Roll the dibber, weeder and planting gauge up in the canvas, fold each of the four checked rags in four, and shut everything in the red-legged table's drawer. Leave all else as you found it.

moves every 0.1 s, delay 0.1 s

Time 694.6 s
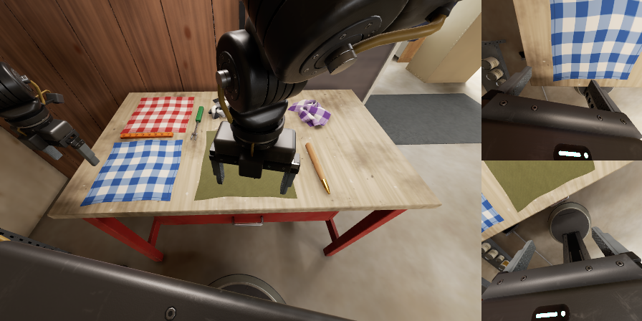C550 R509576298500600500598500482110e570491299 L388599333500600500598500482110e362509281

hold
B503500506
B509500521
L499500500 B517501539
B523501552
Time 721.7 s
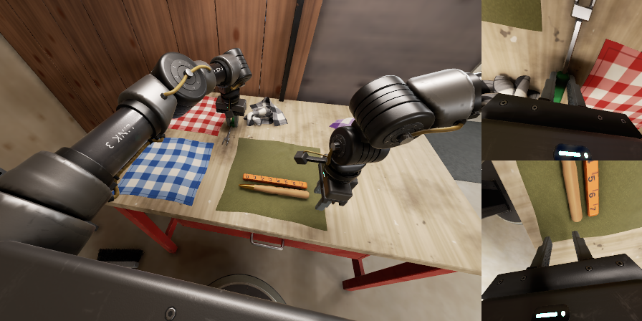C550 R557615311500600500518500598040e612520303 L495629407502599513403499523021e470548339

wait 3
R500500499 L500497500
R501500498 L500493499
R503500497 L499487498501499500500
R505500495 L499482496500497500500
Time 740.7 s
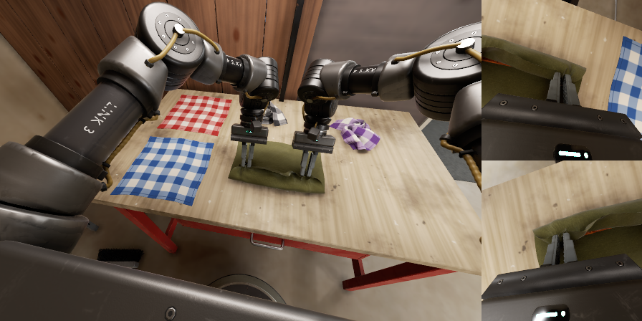C550 R555619335491585448402502521009e583531317 L508619344491585448401498514007e473530335

hold
L500500500500500500500
hold
R501500499500500500521 L500500500500500500522
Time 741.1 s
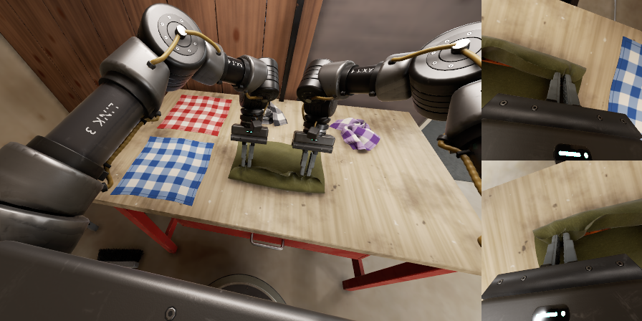C550 R554619335491585448402502520009e582531317 L508619344491585448401498514007e473530335

hold
R500500500
hold
hold
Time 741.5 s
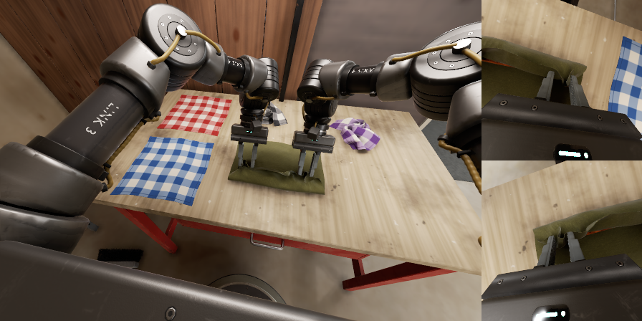C550 R555619335491585448402502521030e582531317 L508619344491585448401498514029e473530335

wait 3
R500500501 L500500501501500500500
R501500503501500500503 L500500503501500500503
R502501507502500500500 L500500507502500500500
R504501510504500499504 L500500510503500499504
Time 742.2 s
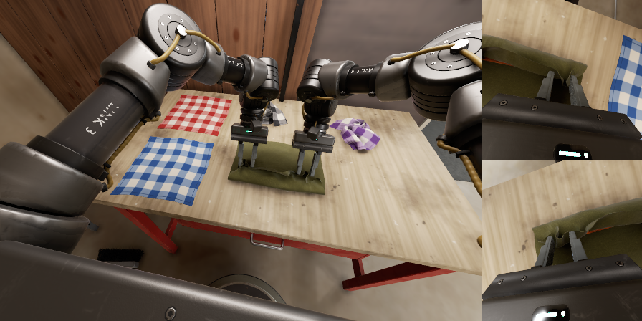C550 R555619336491586449402502521032e582531317 L508619345491586449401498514032e474530335

R505500513505500499500 L501500513505500499500
R505499515507500499500 L500500515507500499500
R506499517510500498500 L501499518510501498500
R508498518513499498500 L501498520513501497500
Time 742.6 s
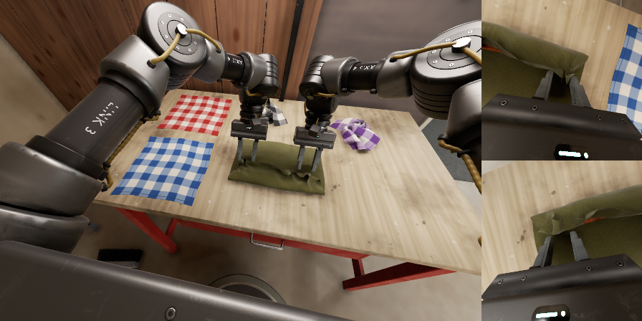C550 R557619342493590458402502521034e583530316 L508619351492590458401498514033e473529335

R509497519515499498500 L501497520515501497500
R510496520517499498500 L500496521517501497500
R510495520517499497500 L500496522517501497500
R509495519517499497500 L501496521516501497500
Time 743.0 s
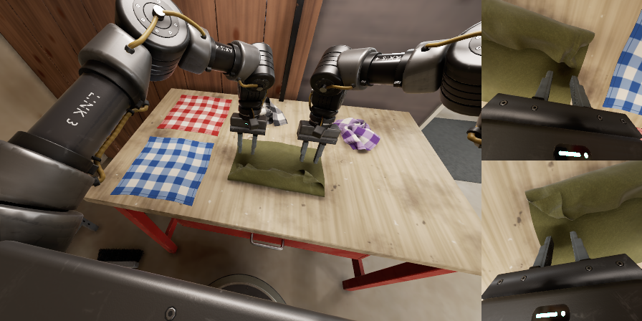C550 R561618351496598479402500519034e592526314 L508618360496598479401499516033e466524336

R507496518515499497500 L501495519515501497500
R507497516513499498500e512491493 L501496517514501497500
R505497511510499499500 L501498512510501498500
R504498506506500499500 L500498507506501499500
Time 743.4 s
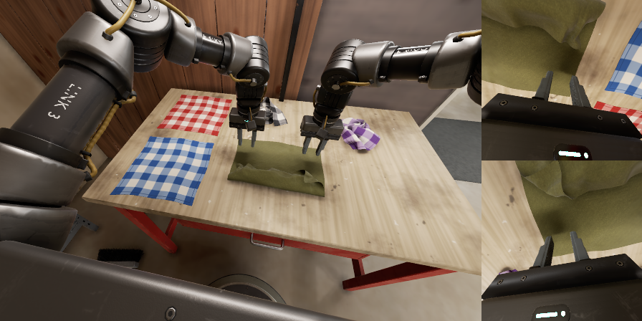C550 R564616357499600497402500518034e597522311 L509616367499600497401500517033e461521337

R502499503503500499500 L500499503
L500500501501500500500
hold
hold
R500500500
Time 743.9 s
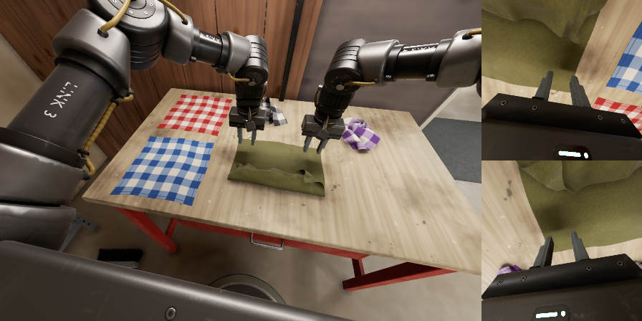C550 R564616358500600500402500518034e597522311 L509616368499600500402499517033e461520336

R500500500500501500500 L500500500500499500500
R500501500500502500500 L500500501500497500500
R501501501500506500503 L500501502500494500503
R502501502500510500500 L499501502500490500500
R502501503500513500500 L499502503500487500500
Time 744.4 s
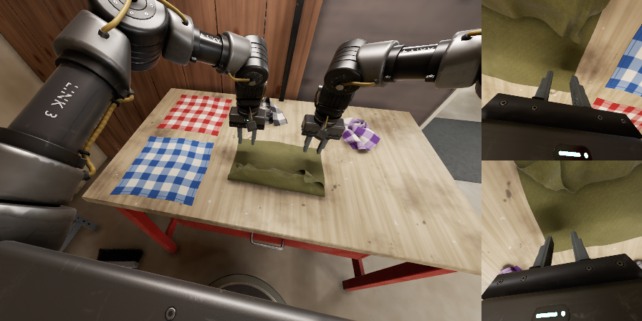C550 R565616358500600500403500524037e598522311 L509616368499600500401499511033e461521337

R502502503500515500500 L499502504500485500500
R503503503500517500500 L500502504500483500500
R503503504500518500500 L500502504500482500500
R503502504500518500500 L500502504500482500500
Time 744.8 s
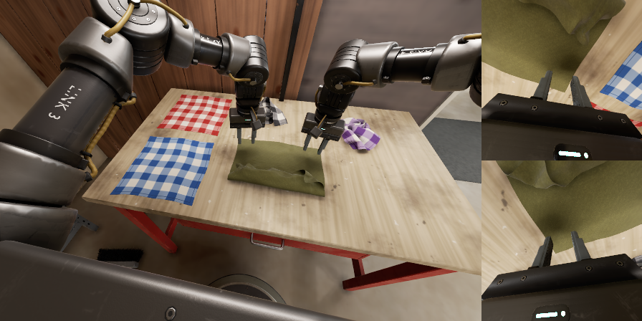C550 R566617359500600500410500544037e598525311 L509617370500600500401500489036e461524338

R502502504500518500500 L500502505500482500500
R502502503500518500500 L499503505500482500500
R503502503500518500500 L499503505500482500500
R503502504500518500500 L500502504500482500500
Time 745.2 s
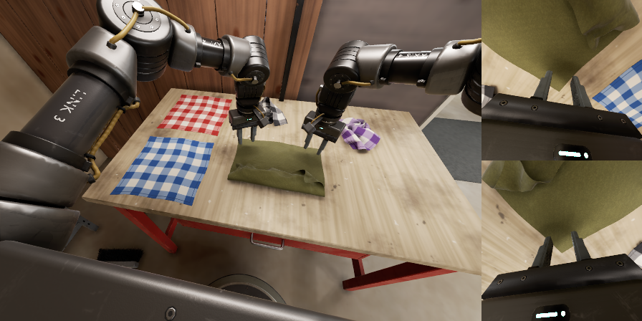C550 R567618361500600500425500566037e598528312 L508618372500600500407499464036e461527338

R503503504500518500500 L500502504501482500500e501504501
R502502503500518500500 L500502504501482500500e501504501
R502502503500518500500 L499502505500482500500e501505501
R503502504501518500500 L500502504500483500500e502506501
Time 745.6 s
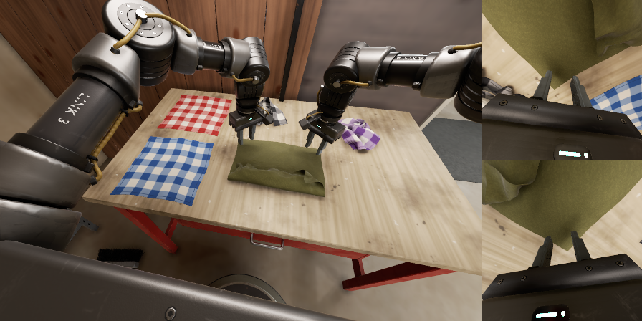C550 R568619362500600500445500583037e598530313 L508619374500600500419500441036e461529339

R503503504500517500500 L500502504500483500500e502506501
R503502503500517500500 L500502505500482500500e502507501
R502502503500518500500 L499503505500482500500e502507501
R502503504500518500500 L499503505500482500500e501507501
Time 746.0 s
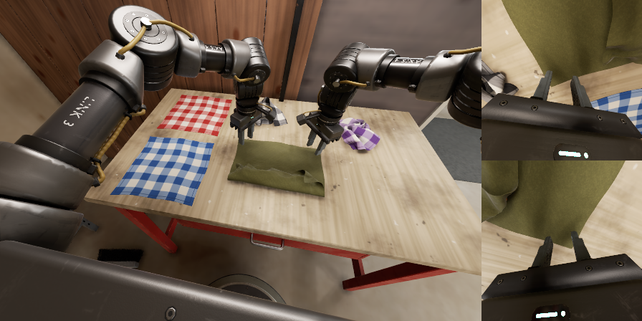C550 R569620364500600500467500594037e598533313 L508620376500600500437500423036e462532339

R503504504500518500500e497503501 L499503504500482500500e502506501
R503505504500518500500e496499501 L500505504500482500500
R503506504500518500500e497501501 L499507504500482500500
R502508504500516500500 L499508505500483500500
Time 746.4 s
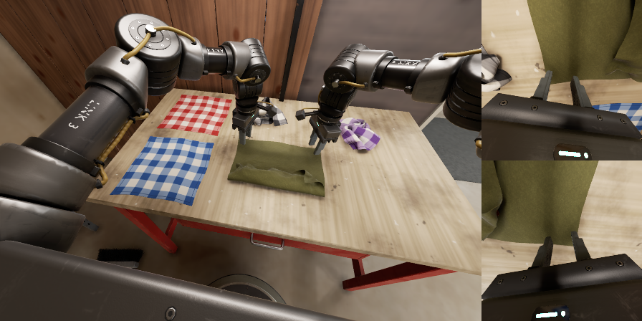C550 R570622366500600500493500600037e597533314 L508622378500600500459500409036e463535340

R502511503500516500500 L499510505500484500500
R502511503500513500500 L500511504500487500500
R502510502500510500500 L500510503501491500500
R501509501500506500500 L500509501501494500500
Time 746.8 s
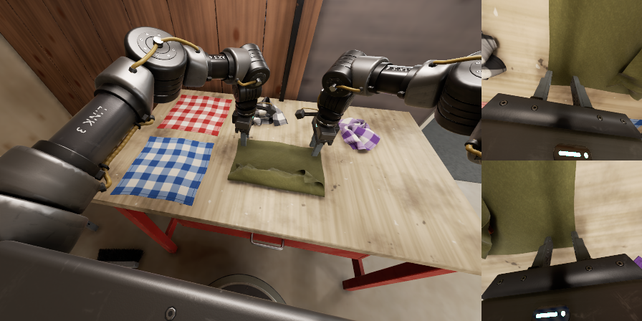C550 R571626367500600500514500599037e597538315 L508626379500600500479500402036e464540340

R500506501 L500507500
R500505500 L500505500
R500504500 L500504500
hold
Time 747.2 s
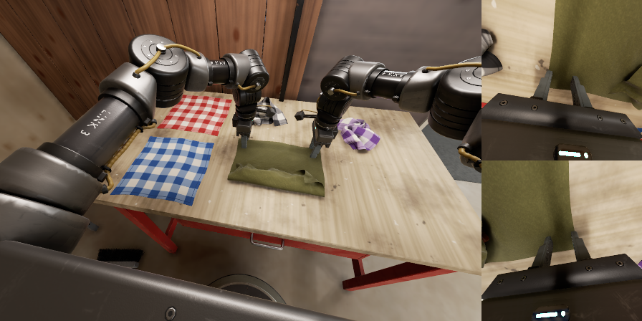C550 R571629367500600500517500598037e597540315 L508629380500600500483500402036e464541340

hold
hold
R500501500500500500496 L500502500499500500496
R499501499 L500501499
R499501497500500500490 L500501498500500500494
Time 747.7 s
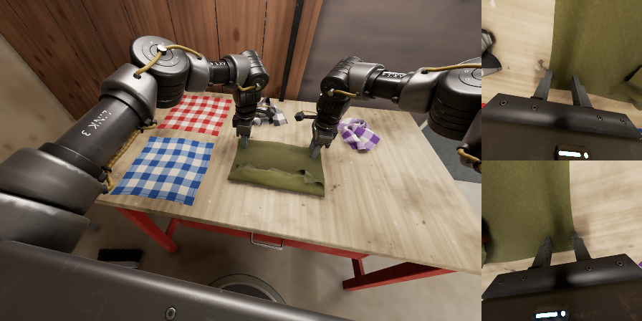C550 R571629368500600500517500598037e597540315 L508629380500600500483500401033e464542340

R499501497 L500502497
R500501497500500500496 L499501496500500500495
R500501497 L499501496
R500501496500500500495 L499502497500500500495
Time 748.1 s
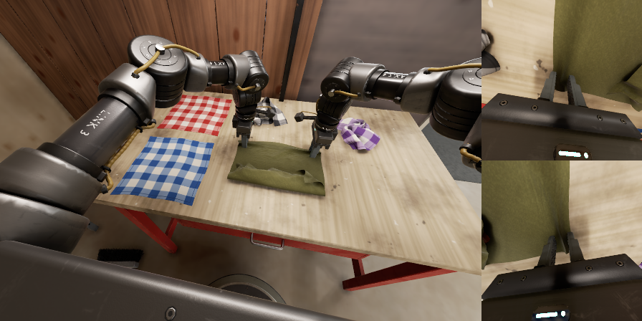C550 R571629366500600500517500598023e598539315 L508629379500600500483500402022e463541341

R500501496 L499501497
R500501497499500500495 L499501496500500500495
R499501497
R499501497500500500494 L500501497499500500494
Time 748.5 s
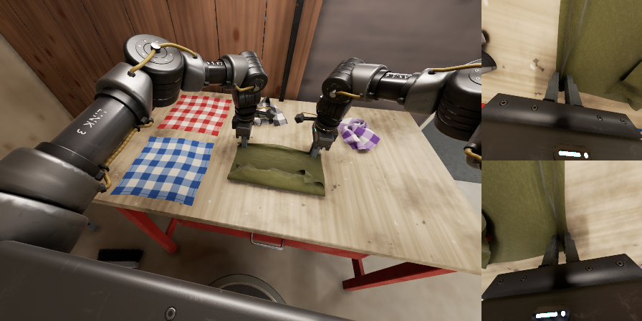C550 R571629365500600500517500598013e599539314 L507629377500600501483501401012e461541341

R500501496500500500494 L499501496499500500494
R500501496500500500495 L499502496500500500495
R500501496 L499502497
L499502497
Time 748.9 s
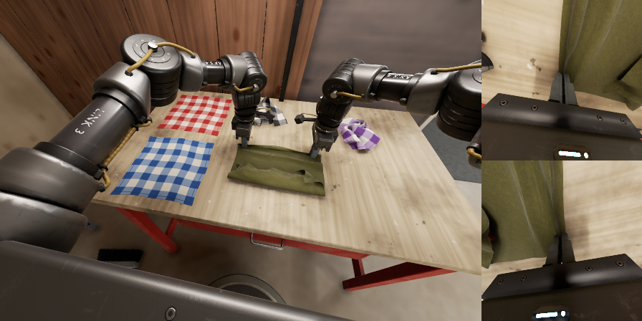C550 R570629364500600500517500598004e600539314 L507629376500600501483501401002e460541341

R500501499
hold
hold
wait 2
R500499500 L499499500
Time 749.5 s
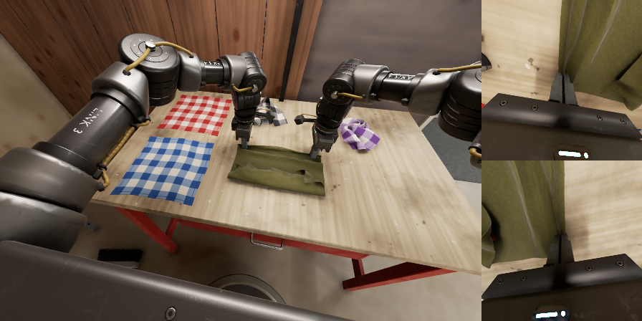C550 R570629363500600500517500598002e600539314 L507629376500600501483501401002e460541341

R500497500501500500500 L499497500501500500500
R500492500502500499500 L499492500502500500500
R501486499504500499500 L500487499503500500500
R500482498504500499500 L500483498504500499500e492482499
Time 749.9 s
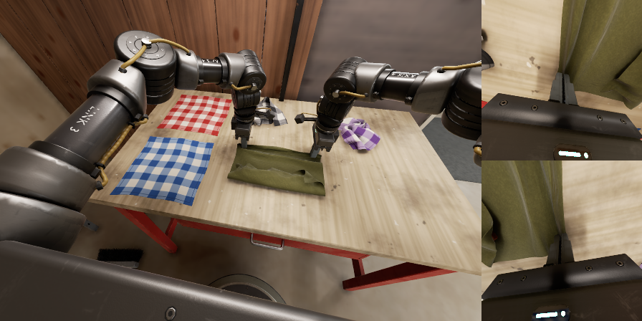C550 R570626363501600503517497598002e602537313 L507626375500600503483503402002e458538341

R500481497505500499500 L499481497505500499500e490477498
R499482496505500499500 L499480495505500499500e489479498
R499481495505500499500e508480492 L499481494505500499500e489483498
R499481493504500499500e506475491 L499482493504500499500
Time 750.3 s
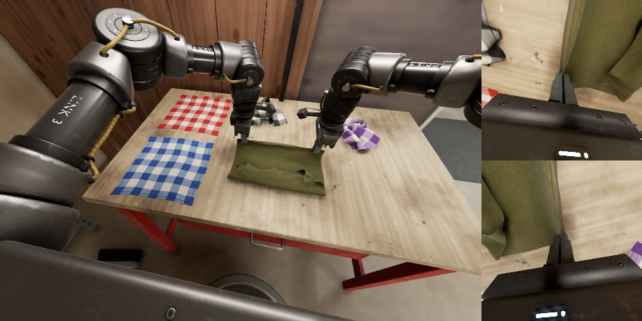C550 R570618362502599510517490598002e606531310 L507618373502599510483510402002e454530340

R499481493504500499500e505479492 L498482494504500499500
R499483494504500500500e507486493 L498483494504500500500
R499486495503500500500 L499486495504500500500
R500491496502500500500 L500490496
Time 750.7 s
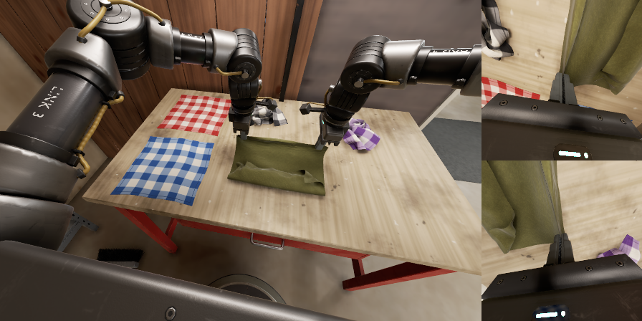C550 R570612359503599516517484597002e608524307 L506612371502599516483516403002e450525340

R500494498 L500494498501500500500e498491497
R500497499501500499500 L499497499
hold
hold
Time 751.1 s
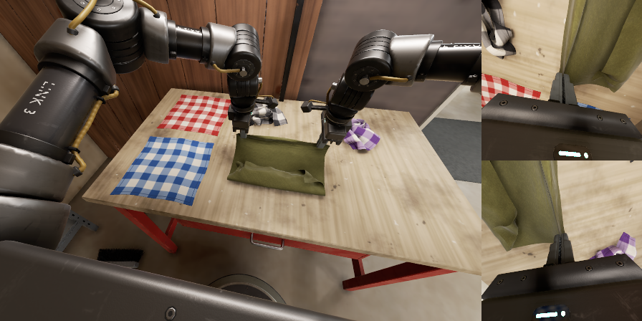C550 R570610358503598517517483597002e609523306 L506610371503599517483517403002e450523339

hold
hold
R500500500 L500500500
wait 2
R500498498 L500498498501500500500
R499496496 L499496496
R498491492 L498491493
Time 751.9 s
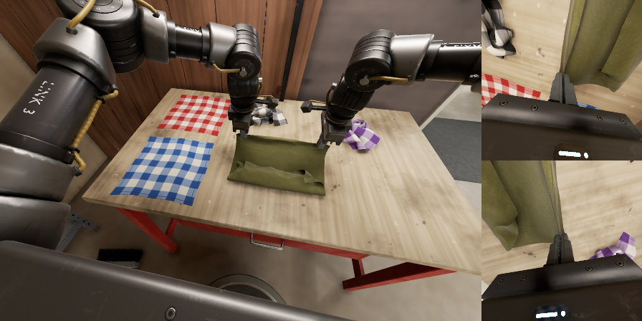C550 R570609358503598517517483597002e609522306 L506609370503598517483518403002e449522339

R498487488 L498487489
R497484485e504483491 L498484485e495484495
R497482482e502477489 L497482483e495477492
R496481480e503478488 L496481481e494477491
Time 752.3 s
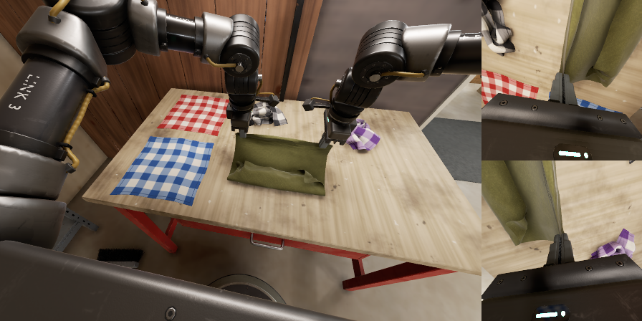C550 R568603352503598517517482597002e610516303 L505603364503598518483518403002e447516337

R496482479e505483489 L496482479499500500500e493482493
R496485477499500500500e506487490 L496484478
R496487476498500500500e506489491 L495487477498500501500
R496490475498500501500e505490491 L495490475498500501500
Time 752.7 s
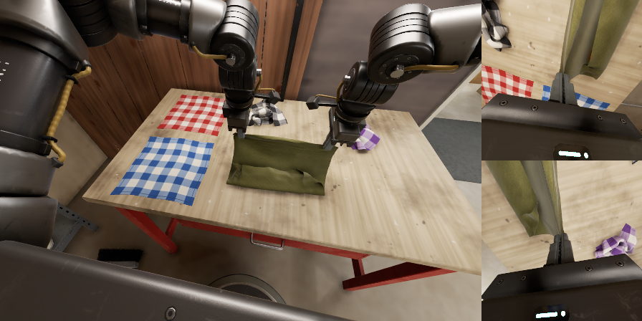C550 R567597343503599517517483597002e613510298 L504597355503599516483517403002e444509334

R496491474498500501500e503486490 L495491474498500500500e495487493
R495494473497500500500e500484490 L495494473498500500500e496484491
R495497473497500500500e499487492 L495498473497500501500e498487493
R495502473e502493494 L495502473497500501500e498494497
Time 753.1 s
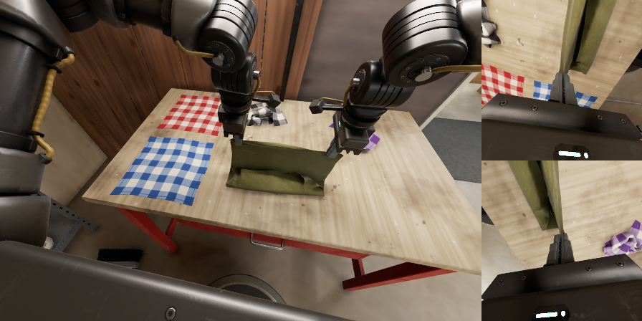C550 R565594332503599513517486598002e613504295 L502594345502599514483514402002e443504331

R495505474498500501500 L496505474497500501500e498499500
R495508474497500501500 L495508474e498501501
R495509474497500501500 L495510474497500500500e499504502
R495512475497500500500 L496511475497500500500e501505503
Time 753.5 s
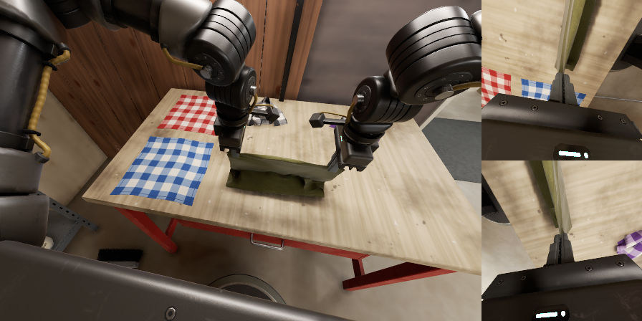C550 R563597321502599510518489598002e615504294 L500597334502599510483511402002e442504331

R496514477497500500500 L496514477497500501500e503507504
R496517479 L496517479e505509505
R497519480498500501500 L496519480498500500500e505511505
R497520481498500501500 L497520481498500500500
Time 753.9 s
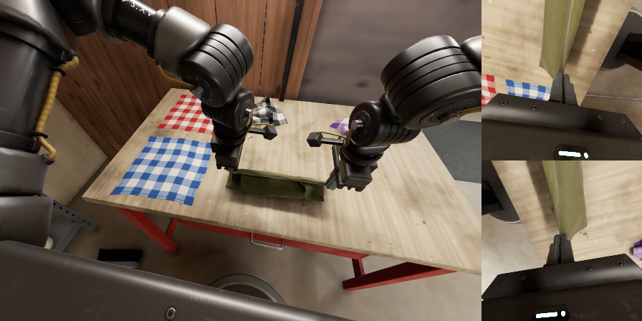C550 R561604312501600507518492598002e614507296 L498604325501600507483508402002e444508333

R497521482498500500500 L497521482
R497523485 L497523485499500501500
R497524487499500500500 L497524487499500500500
R498525489 L498525489
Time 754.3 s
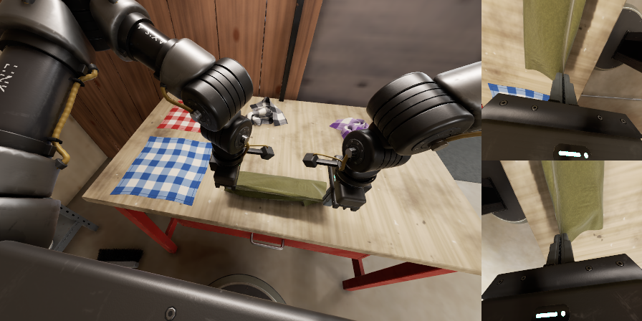C550 R560613306501600505518495598002e613514301 L497613318501600506483506402002e448514336

R498525491 L498525491
R499523493 L498524493
R499520495 L499520495
R500515497 L499515497
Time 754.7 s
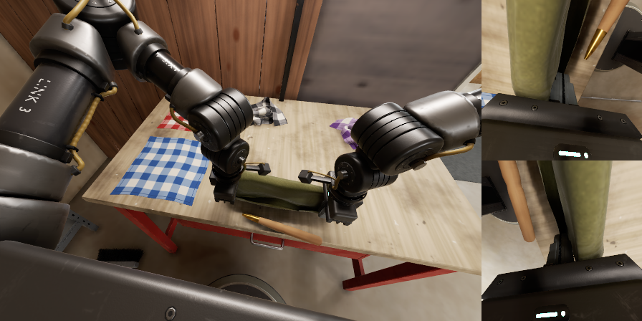C550 R560622303501600505518495598002e611523305 L497623315501600505483505402002e451523339

R500510499 L499510499
R500505499 L500505499
hold
hold
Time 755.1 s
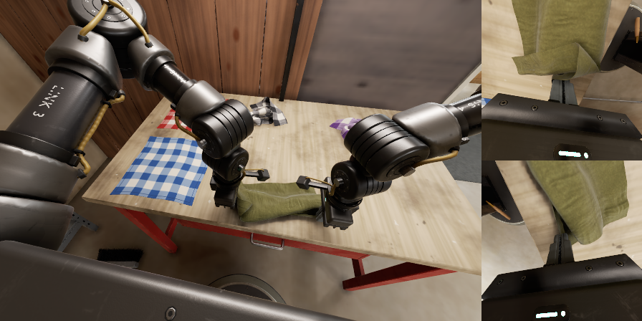C550 R560625302501600505518495598002e611525306 L496625315501600505483505402002e452525339

hold
hold
hold
hold
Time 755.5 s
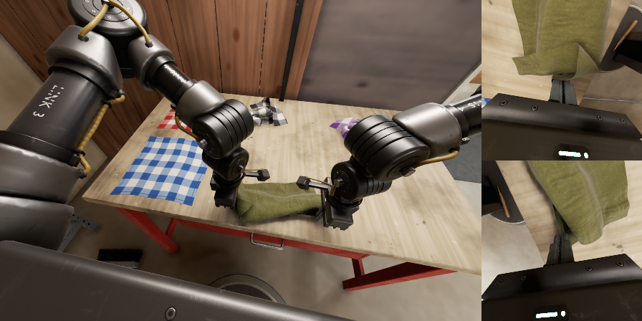C550 R560625302501600505518495598002e611525306 L496625315501600505483505402002e452525339

R500500501 L500500501
R500500502 L500500502
R501500504e501497499 L500500505
R502500506 L501500507
R502500509 L501500508499500501500
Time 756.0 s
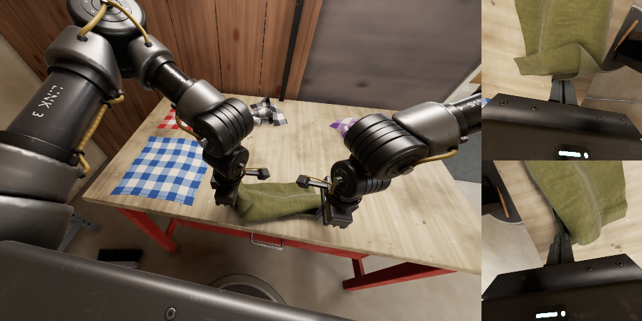C550 R560625304501600505518495598002e611525306 L497625316501600505483505402002e451525340

R502500510499500500500 L501500509
R502500510 L502500510e497497500
R502500510 L502500510
R502500509 L501500510499500500500
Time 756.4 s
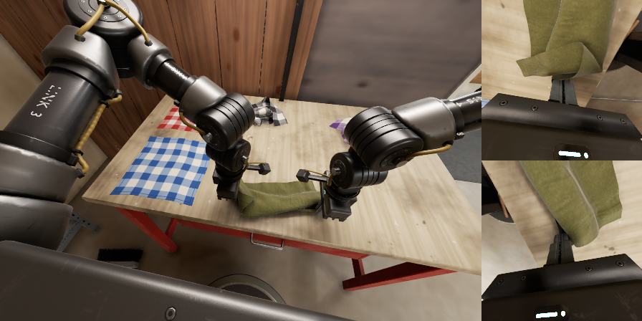C550 R561625308501600504518496598002e612525305 L497626320500600504482504402002e450525340

R502500510500500500500 L501500510
R501500510 L501500510
R502500510499500500500 L501500510
R502500509 L502500510
